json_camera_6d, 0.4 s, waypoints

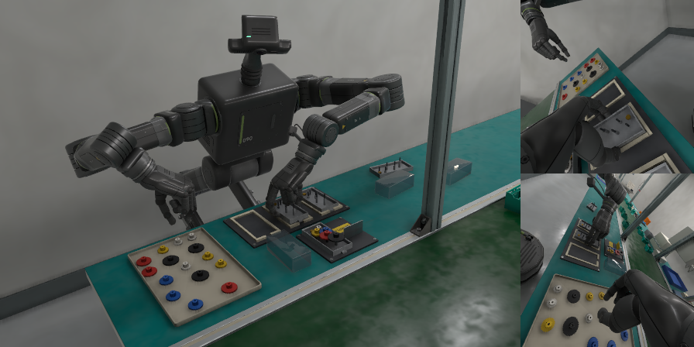R -178 98 1074, 7 90 42, 98 -14 14, 9, tips 15 30 124, 15 64 126, 6 44 74, -10 40 66, -22 39 59. L 68 89 1281, 6 90 43, 85 -27 45, 53, tips 14 -12 124, 24 -80 125, 6 -80 125, -10 -43 56, -22 -42 51. Base. Camera 661, -7 -90 -43
{"right": {"position": [-0.178, 0.098, 1.074], "rotation": [-0.186, -0.405, 0.895, 0.980, -0.142, 0.140], "gripper": 0.009, "thumb": [0.015, 0.030, 0.124], "index": [0.015, 0.064, 0.126], "middle": [0.006, 0.044, 0.074], "ring": [-0.010, 0.040, 0.066], "little": [-0.022, 0.039, 0.059]}, "left": {"position": [0.068, 0.089, 1.281], "rotation": [-0.527, -0.340, 0.779, 0.848, -0.275, 0.454], "gripper": 0.053, "thumb": [0.014, -0.012, 0.124], "index": [0.024, -0.080, 0.125], "middle": [0.006, -0.080, 0.125], "ring": [-0.010, -0.043, 0.056], "little": [-0.022, -0.042, 0.051]}, "base": [0.000, 0.000, 0.000]}

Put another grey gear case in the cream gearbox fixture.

{"right": {"position": [-0.178, 0.099, 1.074], "rotation": [-0.186, -0.405, 0.895, 0.980, -0.140, 0.141], "gripper": 0.009, "thumb": [0.015, 0.030, 0.124], "index": [0.015, 0.064, 0.125], "middle": [0.006, 0.044, 0.074], "ring": [-0.010, 0.040, 0.066], "little": [-0.021, 0.039, 0.059]}, "left": {"position": [0.069, 0.092, 1.283], "rotation": [-0.526, -0.342, 0.778, 0.848, -0.281, 0.450], "gripper": 0.058, "thumb": [0.014, -0.009, 0.124], "index": [0.024, -0.083, 0.125], "middle": [0.006, -0.083, 0.125], "ring": [-0.011, -0.042, 0.056], "little": [-0.021, -0.041, 0.052]}, "base": [0.000, 0.000, 0.000]}
